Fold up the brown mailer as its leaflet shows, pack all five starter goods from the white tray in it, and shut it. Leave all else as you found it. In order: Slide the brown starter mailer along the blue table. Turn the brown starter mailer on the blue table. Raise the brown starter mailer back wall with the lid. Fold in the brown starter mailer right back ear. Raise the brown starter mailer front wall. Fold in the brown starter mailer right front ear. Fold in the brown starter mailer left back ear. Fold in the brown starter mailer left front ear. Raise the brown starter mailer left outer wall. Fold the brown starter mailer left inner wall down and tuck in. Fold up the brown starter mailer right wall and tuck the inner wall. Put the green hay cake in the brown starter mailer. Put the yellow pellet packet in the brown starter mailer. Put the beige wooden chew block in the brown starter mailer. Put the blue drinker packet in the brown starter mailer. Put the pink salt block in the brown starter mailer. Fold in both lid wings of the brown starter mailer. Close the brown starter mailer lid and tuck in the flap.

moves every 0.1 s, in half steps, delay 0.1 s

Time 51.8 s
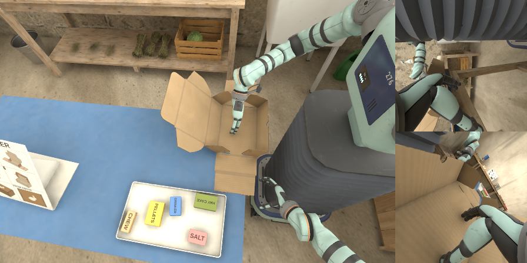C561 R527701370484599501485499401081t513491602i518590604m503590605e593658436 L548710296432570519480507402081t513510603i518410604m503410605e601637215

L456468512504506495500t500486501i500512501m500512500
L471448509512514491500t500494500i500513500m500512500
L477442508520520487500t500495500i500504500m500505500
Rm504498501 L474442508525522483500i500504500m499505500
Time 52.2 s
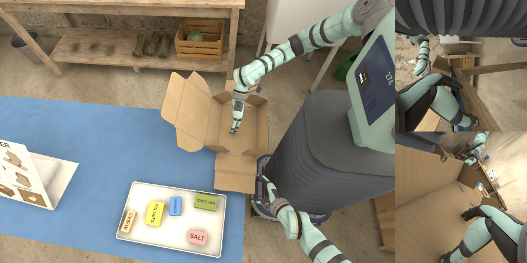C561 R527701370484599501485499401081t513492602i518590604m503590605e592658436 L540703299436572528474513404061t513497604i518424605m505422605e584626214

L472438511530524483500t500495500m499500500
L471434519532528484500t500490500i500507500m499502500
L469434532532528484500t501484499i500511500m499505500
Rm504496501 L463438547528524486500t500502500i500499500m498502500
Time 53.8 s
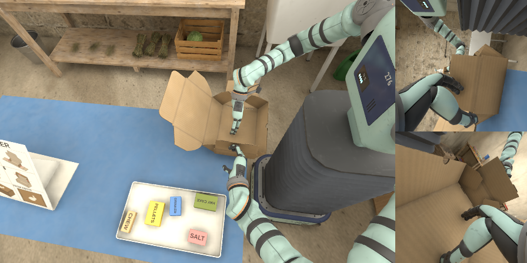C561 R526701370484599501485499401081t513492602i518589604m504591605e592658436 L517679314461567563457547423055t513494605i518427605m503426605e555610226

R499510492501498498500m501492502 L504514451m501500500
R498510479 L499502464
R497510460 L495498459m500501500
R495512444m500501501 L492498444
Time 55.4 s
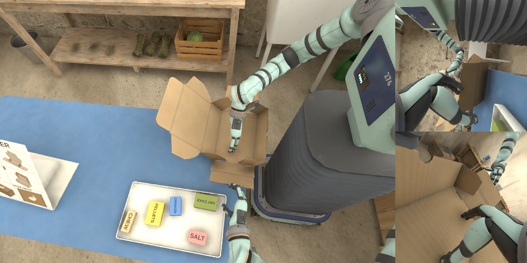C561 R523701349485599501487499401081t512491602i518588605m503594604e584660421 L515681287459567562456545422055t513494605i518427605m503427605e561606220

Rt503503500m500493501
Rm500493501
hold
Rm501493501
Ri501502499
hold
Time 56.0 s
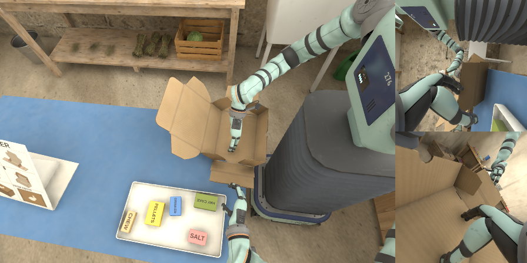C561 R523701349484599501487499401081t513492602i518587605m503589605e584660421 L514681287459567562456545422055t513494605i518427605m503427605e561606220

Rm501495502
Ri500503499
Ri500504499
hold
Ri500503499
Ri500501499
Ri500499500m501496501
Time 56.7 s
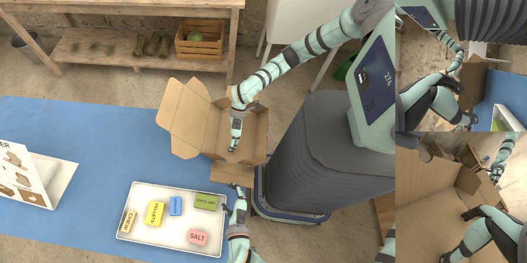C561 R523701349484599501487499401081t513492602i518590604m503589605e584660421 L514681287459567562456545422055t513494605i518427605m503427605e561606220

Rm501497501
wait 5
Rm501498501
Rt501501500
hold
hold
hold
Rm501499501
hold
hold
hold
Rt501502501
hold
hold
Rm501500501
hold
Rt501501500
hold
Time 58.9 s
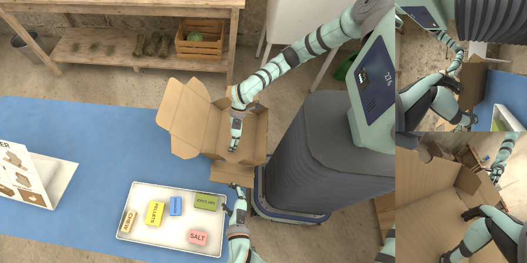C561 R523700350484599501486498401081t513493602i518589604m503589606e584660421 L514681287459567562456545422055t513494605i518427605m503427605e561606220

hold
hold
Rm501500500
hold
Rm501501500
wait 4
R502494504 L500498487
R493480500 L497498470
R449478482498506499500t500498501 L497502458
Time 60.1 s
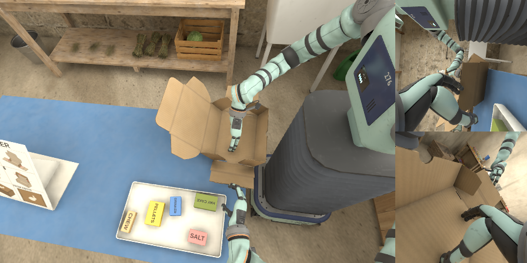C561 R523700350485599501486499401081t514493602i518589604m504590605e583659422 L514681285459567562456545422055t513494605i518427605m503427605e562606219

R412486464497512500500t499497501m499500500 L496508452
R432492457t499497501 L500520460497500500500
R472496457499504502500t499498500 L505528474493500502500
R492496454 L510530480492500504500
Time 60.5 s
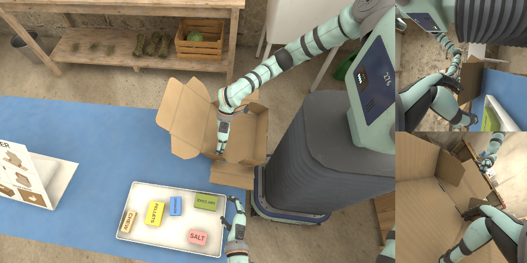C561 R509698342485599501481498402081t513490603i518589604m503590605e573655411 L513685276459568561456544422055t513494605i518427605m503427605e563608219

R497496450499500502500e474484468 L509526482492500504500
R496496455e474482471 L506516492
R497490470e486488479 L503504502
R511460516498502499500 L503498510
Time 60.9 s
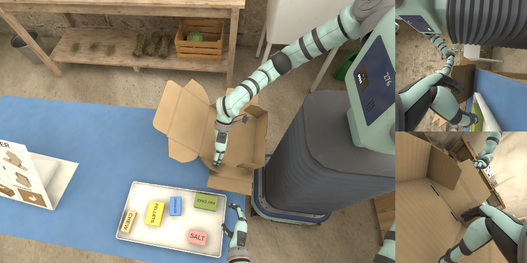C561 R508697332485599501481498402081t513489603i518589604m503589606e569652405 L514690273458569558455540420055t513494605i518427605m503427605e563610220

R529428561496506495500 L503496512
R551418583495514486500 L504496511
R565420580492522477500
R558436570484530471500
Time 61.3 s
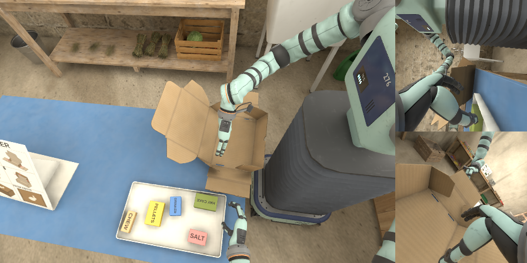C561 R515683344491600499473496404081t513489603i518589604m503590605e573651422 L514690274458569558455540420055t513494605i518427605m503427605e563610220

R543454562478538466500
R530472560471544461500
R521482558465546459500
R520486557464548461500e563518539
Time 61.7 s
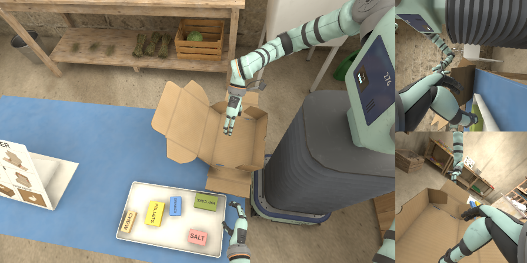C561 R524674356514597479444490418081t513489603i518589604m503590605e583652435 L514690274458569558455540420055t513494605i518427605m503427605e563610220

R521486556464548461500
R521488556464548461500 L503496502
R519490554463548463500
R511498543457544471500
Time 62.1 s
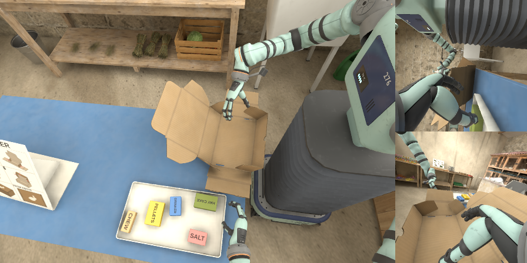C561 R529671367526580447416492447081t513489603i518589604m503590605e598656443 L514690274458569558455540420055t513494605i518427605m503427605e563610220

R501506528452542481500
R491512516446540492500e577552450
R484518508443538500500e572558424
R482522504440538503500e564554408
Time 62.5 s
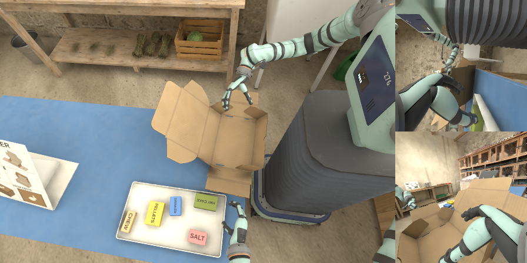C561 R527672372513550414403489479081t513489603i518589604m503590605e615665434 L514690274458569558455540420055t513494605i518427605m503427605e563610220

R483524500440540503500e555548396
R484522495446536502500e540538393
R486516489456530502500e524524411
R492508491474518501500e510510450
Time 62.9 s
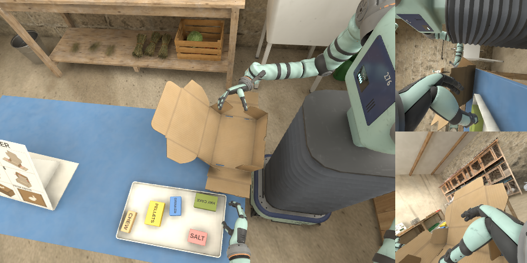C561 R523676371487510401402486511081t513489603i518589604m503590605e624674414 L514690274458569558455540420055t513494605i518427605m503427605e563610220

Re503502482
hold
hold
hold
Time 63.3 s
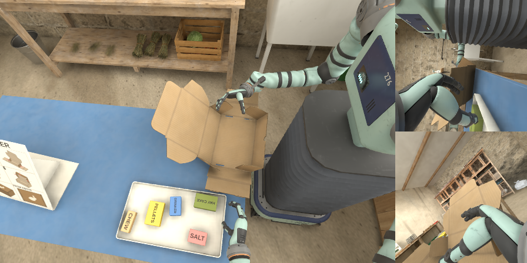C561 R521677370482503402403487518081t513489603i518589604m503590605e624674411 L514690274458569558455540420055t513494605i518427605m503427605e563610220

hold
R504496501 L503496500
hold
R504496501
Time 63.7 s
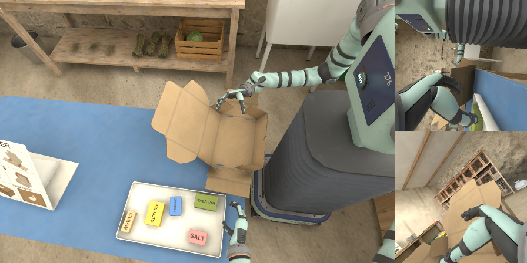C561 R522677370482504402402486518081t513489603i518589604m503590605e625674411 L514690274458569558455540420055t513494605i518427605m503427605e563610220

hold
hold
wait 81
R518492563516484485500 L502496491
R532490618531470471500 L499494482
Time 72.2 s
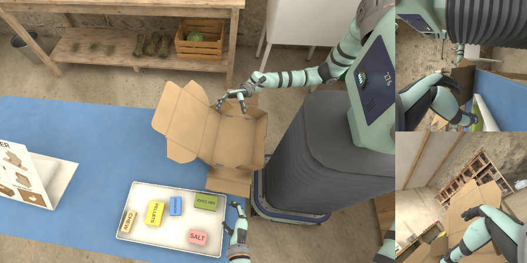C561 R522676371484505401402488516081t513489603i518589604m503590605e625672420 L514690274458569558455540420055t513494605i518427605m503427605e563610220

R527504605524476478500 L496492479
R516522559509490492500 L497494478
R507548518 L499498482
R500566490
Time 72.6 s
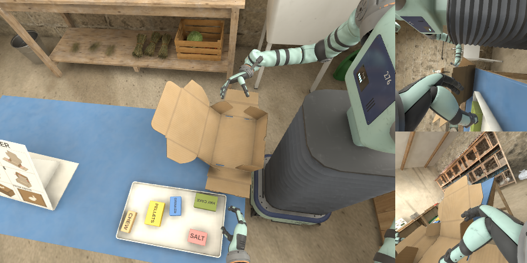C561 R527680390499520402400500501081t513489603i518589604m503590605e624667434 L513690269458569558455540420055t513494605i518427605m503427605e563610219

R494548468
R491518456
R493502460
R495498466
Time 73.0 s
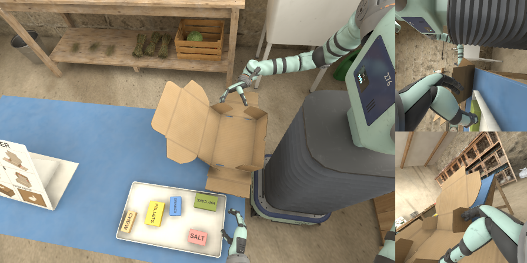C561 R526689383499520402400499501081t513489603i518589604m503590605e621669427 L513690268458569558455540420055t513494605i518427605m503427605e563610219

R499498482 L502496501
R501494496
R504474508 L502496501
R505450514499502502500
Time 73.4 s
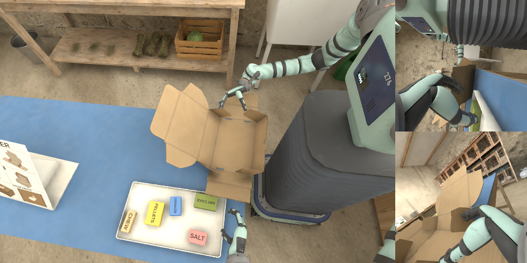C561 R525688379499520402400500501081t513489603i518589604m503590605e621669428 L513690268458569558455540420055t513494605i518427605m503427605e563610219

R500438500494508505500
R492440477488514513500
R486464452480522520500
R481492441475526524500
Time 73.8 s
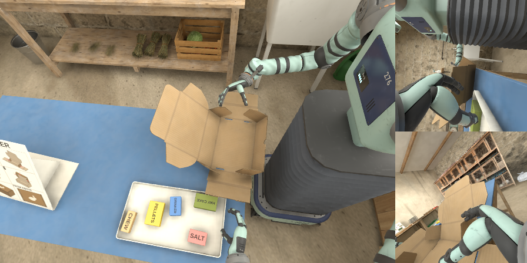C561 R524676377490514402401493509081t513489603i518589604m503590605e624671422 L513690269458569558455540420055t513494605i518427605m503427605e563610219

R487500460484518515500e504520424
hold
R502498501499500502500
hold
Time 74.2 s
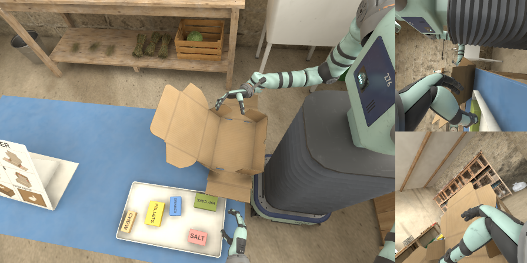C561 R521676370479504402403486521081t513489603i518589604m503590605e625674412 L513690268458569558455540420055t513494605i518427605m503427605e563610219

hold
hold
hold
hold
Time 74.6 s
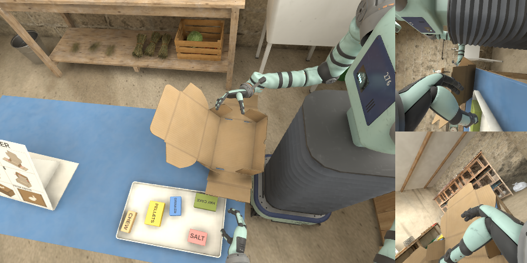C561 R521676370479503402403485520081t513489603i518589604m503590605e625674412 L513690268458569558455540420055t513494605i518427605m503427605e563610219

hold
hold
hold
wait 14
R506510512496500479500
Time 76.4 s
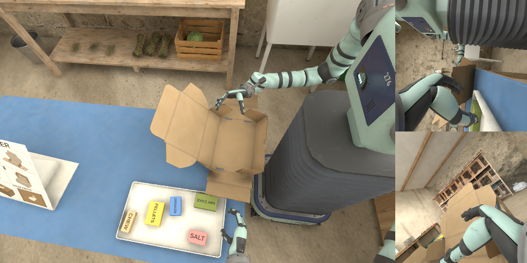C561 R521676370479503402403485520081t513489603i518589604m503590605e625674412 L513690268458569558455540420055t513494605i518427605m503427605e563610219

R509520522493500462500 L500498507
R510516517494502468500 L488508533500502500500
R510506507498500483500 L480512560500504500500e467518528
R512506501499500494500m499499500 L485488571498502503500
